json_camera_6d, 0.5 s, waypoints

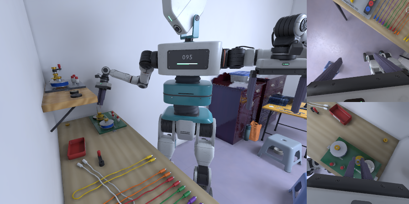R -414 12 1146, -17 98 -5, -86 -12 49, 20. L 417 19 524, 3 95 32, -96 -6 27, 128. Base. Camera 515, -3 -95 -32
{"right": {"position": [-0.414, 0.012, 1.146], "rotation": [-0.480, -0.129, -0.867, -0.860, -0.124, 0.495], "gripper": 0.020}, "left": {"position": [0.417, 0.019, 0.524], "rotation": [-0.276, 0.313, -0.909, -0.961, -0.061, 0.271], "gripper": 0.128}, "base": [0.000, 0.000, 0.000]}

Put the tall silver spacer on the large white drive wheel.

{"right": {"position": [-0.470, -0.008, 1.195], "rotation": [-0.656, -0.160, -0.738, -0.709, -0.204, 0.675], "gripper": 0.012}, "left": {"position": [0.417, 0.019, 0.524], "rotation": [-0.276, 0.313, -0.909, -0.961, -0.061, 0.271], "gripper": 0.128}, "base": [0.000, 0.000, 0.000]}
